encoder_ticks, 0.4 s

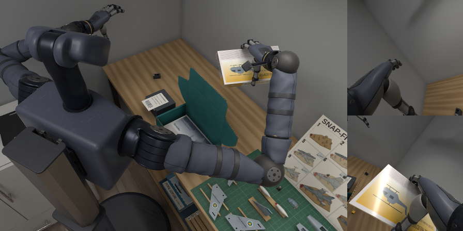R joints 50 65 -11 101 94 -76 -13, 545 -344 1228, 29 24 -93, 74 56 38, 96, tips 16 -26 115, 21 119 115, 4 119 117, -12 118 115, -28 112 97. L joints 59 75 -44 134 31 -55 61, 553 259 1215, 67 -9 -74, -73 10 -68, 96, tips 16 30 112, 21 -123 113, 4 -123 115, -13 -124 111, -29 -120 89. Torso joints 739. Base. Camera -243 -455 1837, 57 31 -76, 47 -88 -1
2616,2788,1927,3203,3121,1188,1905,96,16,-26,115,21,119,115,4,119,117,-12,118,115,-28,112,97,2716,2900,1549,3575,2400,1418,2745,96,16,30,112,21,-123,113,4,-123,115,-13,-124,111,-29,-120,89,739,0,0,2048

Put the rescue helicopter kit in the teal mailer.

2618,2787,1925,3201,3119,1188,1904,96,12,-16,119,21,107,120,4,109,120,-11,109,119,-28,114,95,2716,2899,1548,3573,2399,1419,2744,96,16,30,112,21,-122,113,4,-123,115,-13,-124,111,-29,-121,89,739,-89,1,2040
